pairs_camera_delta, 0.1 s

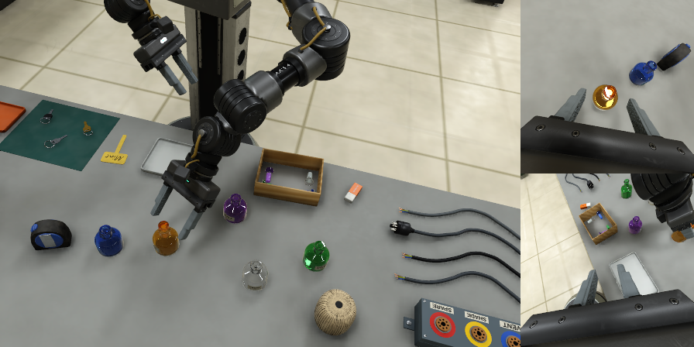R -170 -206 959, 51 74 44, -48 67 -57, 36. L -189 101 874, -50 83 24, -75 -55 36, 74. Camera 1613, 8 -66 -75

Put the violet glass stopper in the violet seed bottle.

R: position x=-8 y=+4 z=+3 rotation rx=+1.4 ry=+5.0 rz=-4.2 | L: position x=+36 y=-38 z=+2 rotation rx=+8.0 ry=-1.3 rz=-3.3 grip=-40
